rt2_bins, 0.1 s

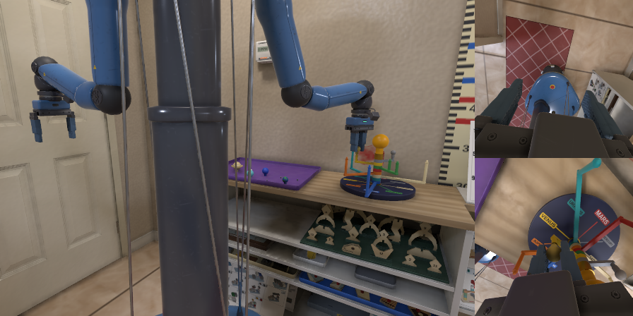R 234 -655 154, 1 0 -100, 15 -99 0, 22. L 279 450 226, 2 3 -100, 76 -65 0, 94. Base. Camera -702 -29 339, 97 -15 -21, -15 -99 -1

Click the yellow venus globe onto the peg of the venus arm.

0 128 128 127 128 128 128 254 128 128 128 128 128 128 0 128 128 128
